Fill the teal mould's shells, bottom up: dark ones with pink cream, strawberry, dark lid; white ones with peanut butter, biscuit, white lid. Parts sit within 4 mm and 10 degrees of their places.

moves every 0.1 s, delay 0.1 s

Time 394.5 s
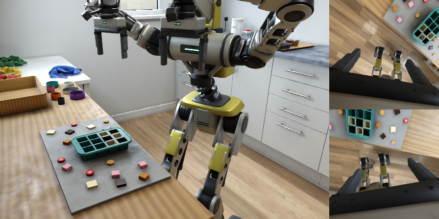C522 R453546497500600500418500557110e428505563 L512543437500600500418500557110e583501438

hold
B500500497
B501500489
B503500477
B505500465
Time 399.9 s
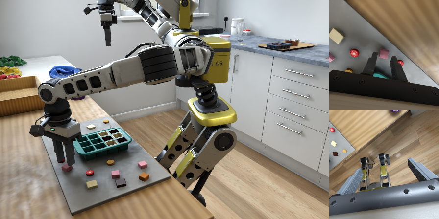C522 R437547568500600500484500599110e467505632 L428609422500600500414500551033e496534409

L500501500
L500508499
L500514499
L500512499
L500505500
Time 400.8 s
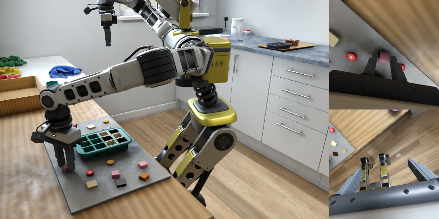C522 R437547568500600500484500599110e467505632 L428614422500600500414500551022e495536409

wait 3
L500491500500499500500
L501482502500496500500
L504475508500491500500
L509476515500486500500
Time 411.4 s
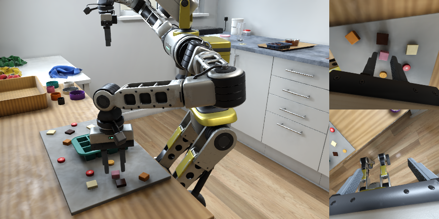C522 R437547568500600500484500599110e467505632 L465611413500600500402500480033e535546402

L500507500
L500503500
hold
hold
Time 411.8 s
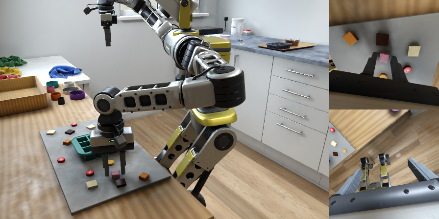C522 R437547567500600500484500599110e467505632 L465613413500600500402500480033e535546402

L500500500500501500487
hold
hold
hold
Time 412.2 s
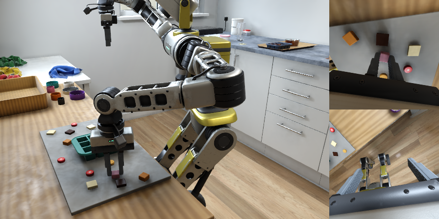C522 R437547568500600500484500599110e467505632 L465613413500600500402500481022e535546402

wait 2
L500491500500499500500
L500482501500498500500
L497476509500496500500
L494476520500494500500
L489481532500492500500
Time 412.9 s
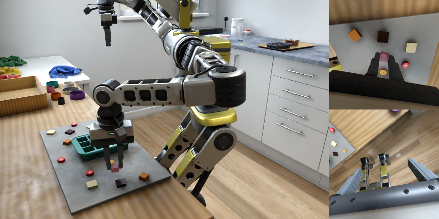C522 R437546567500600500484500599110e467505632 L464604417500600500403500476022e534545402

L487487539500492500500
L486494543500492500500e470485501
L485499544501491500500e466482502
L485500544501491500500
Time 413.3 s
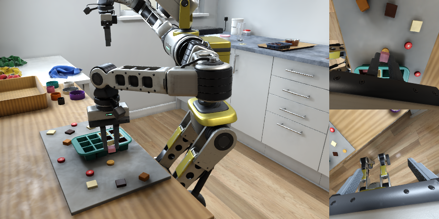C522 R437546567500600500484500599110e467505632 L459601433500600499406500465022e522539402

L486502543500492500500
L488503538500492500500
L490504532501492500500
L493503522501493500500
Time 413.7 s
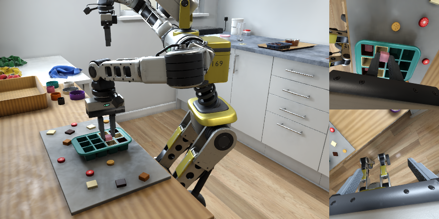C522 R436547568500600500484500599110e467505632 L453602450500600499411500454022e507534405

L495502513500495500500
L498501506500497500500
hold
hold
